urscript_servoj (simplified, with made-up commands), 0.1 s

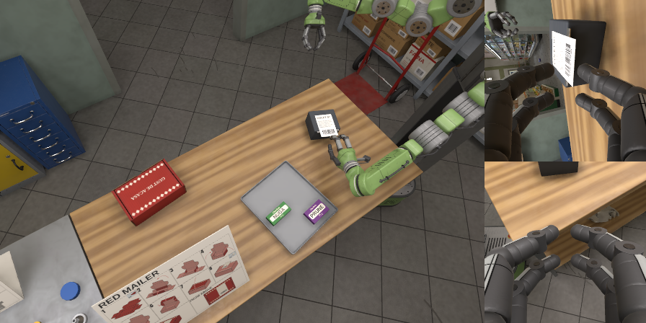R joints 25 35 54 1 102 -141 38, 599 -250 1008, 0 77 -64, 100 0 0, 11, tips 18 -14 146, 18 14 147, -18 14 147, -18 -14 147. L joints 32 23 40 22 124 -146 -45, 562 252 960, 11 -92 -37, -5 37 -93, 23, tips 18 20 147, 18 -19 146, -18 -20 147, -18 20 146. Torso joints 724. Base. Camera 1008 891 2009, -5 -46 -88, -100 3 4
right: servoj([0.4442, 0.6153, 0.9410, 0.0181, 1.7758, -2.4558, 0.6561])
right: rq_move(232)
right: set_thumb([0.018, -0.014, 0.146])
right: set_index([0.018, 0.014, 0.147])
right: set_middle([-0.018, 0.014, 0.147])
right: set_ring([-0.018, -0.014, 0.147])
left: servoj([0.5639, 0.4051, 0.7024, 0.3925, 2.1564, -2.5533, -0.7893])
left: rq_move(208)
left: set_thumb([0.018, 0.020, 0.147])
left: set_index([0.018, -0.019, 0.146])
left: set_middle([-0.018, -0.020, 0.147])
left: set_ring([-0.018, 0.020, 0.146])
set_torso([0.724])
set_base([0.000, 0.000, 0.0000])

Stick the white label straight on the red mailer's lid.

right: servoj([0.4444, 0.6145, 0.9423, 0.0176, 1.7763, -2.4563, 0.6563])
right: rq_move(231)
left: servoj([0.5617, 0.4101, 0.6532, 0.4123, 2.1185, -2.5195, -0.8403])
left: rq_move(207)
left: set_thumb([0.018, 0.019, 0.146])
left: set_index([0.018, -0.020, 0.146])
left: set_middle([-0.018, -0.020, 0.146])
